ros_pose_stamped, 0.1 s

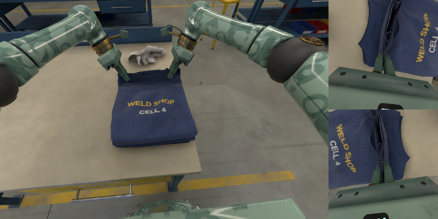R 616 -75 899, -19 43 -88, 98 1 -20, 8. L 620 104 896, -19 -40 -90, -98 -1 21, 6. Base. Head -6 54. Camera 183 -7 1261, 58 -6 -81, -10 -100 0
right_pose: {position: {x: 0.6155, y: -0.0755, z: 0.8994}, orientation: {x: -0.699, y: -0.674, z: -0.084, w: 0.225}}
right_gripper: {position: 0.0078}
left_pose: {position: {x: 0.6201, y: 0.1036, z: 0.8960}, orientation: {x: 0.708, y: -0.669, z: 0.073, w: 0.216}}
left_gripper: {position: 0.0061}
base: {forward: 0.0000, left: 0.0000, turn_left: 0.000}
head: {pan: -0.100, tilt: 0.949}

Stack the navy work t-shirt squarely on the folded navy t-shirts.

right_pose: {position: {x: 0.6203, y: -0.0753, z: 0.9019}, orientation: {x: -0.696, y: -0.676, z: -0.080, w: 0.228}}
right_gripper: {position: 0.0197}
left_pose: {position: {x: 0.6246, y: 0.1041, z: 0.8979}, orientation: {x: 0.708, y: -0.669, z: 0.073, w: 0.216}}
left_gripper: {position: 0.0188}
base: {forward: 0.0001, left: 0.0000, turn_left: 0.000}
head: {pan: -0.099, tilt: 0.948}
